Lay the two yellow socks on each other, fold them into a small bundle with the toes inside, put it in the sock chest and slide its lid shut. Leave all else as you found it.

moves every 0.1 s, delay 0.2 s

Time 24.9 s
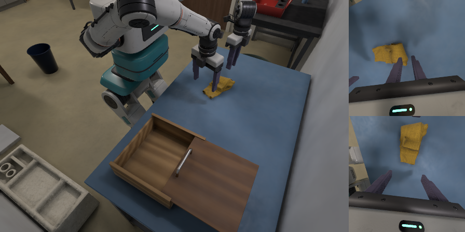C551 R538650422508599508567500426107e481547375 L574649455500600500568500573030e566569528

R532508528e526516526 L535492531500495500500
R532508528500500499511e524518527 L535493530501495500500
R532508528e523520528 L534492530501496500500
R530507526e520520527 L532493529500496499500
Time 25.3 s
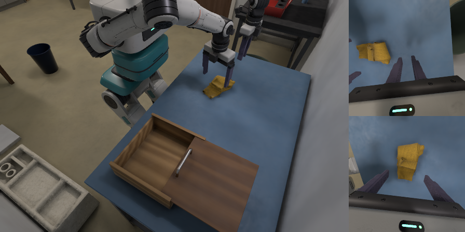C551 R553654434508599507567500426128e493555387 L590645468499600500563501578030e564571539

R518504516e511512517 L519496518
R506501505e503503505 L506499505
R500500499501500499500e500499500
L500500499501500500500
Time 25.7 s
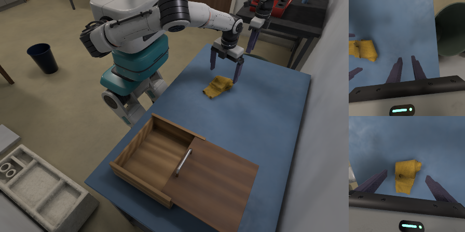C551 R561656442509599507567500426128e499561395 L599643476500600499560501580030e563572543

R500500500500500500500
hold
hold
R505514503e507516499
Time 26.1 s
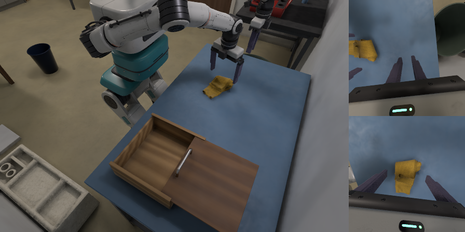C551 R561656442509599508567500426128e499561395 L599643476500600500560500580030e563572542

R509528505e512528501
R507531504e510527501
R503526501e507522498
R501523500e505519497
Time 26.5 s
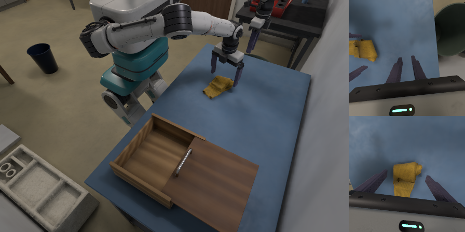C551 R564665443508599508567500426128e503570395 L599643476500600500560500580030e563572542

R500522500e504517498
R500514500e502511498
hold
hold
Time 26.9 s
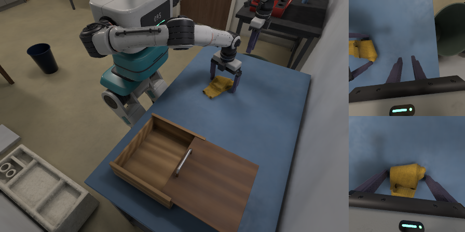C551 R564674443509599508567500426128e504577394 L599644476500600500560500580030e563572542

R500499500500500500460
R500500500500500500460
R500500500500500500460
hold
R500500500500500500460
R500500500500500500460
